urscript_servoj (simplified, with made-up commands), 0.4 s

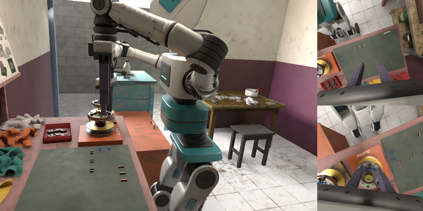R joints 106 22 -97 103 -76 86 -75, 410 -51 997, 0 0 -100, 44 90 0, 49. L joints 144 60 -118 93 -63 109 26, 406 372 1177, 0 0 -100, 8 100 0, 44. Torso joints 372. Base. Camera 390 1071 1368, -20 -94 -29, -98 19 7
right: servoj([1.8439, 0.3915, -1.6988, 1.7960, -1.3297, 1.4964, -1.3058])
right: rq_move(157)
left: servoj([2.5208, 1.0482, -2.0605, 1.6248, -1.1058, 1.9026, 0.4563])
left: rq_move(168)
set_torso([0.372])
set_base([0.000, 0.000, 0.0000])

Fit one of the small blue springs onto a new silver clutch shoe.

right: servoj([1.8467, 0.3915, -1.6964, 1.7953, -1.3267, 1.4995, -1.3059])
right: rq_move(173)
set_base([0.000, 0.000, 0.0003])
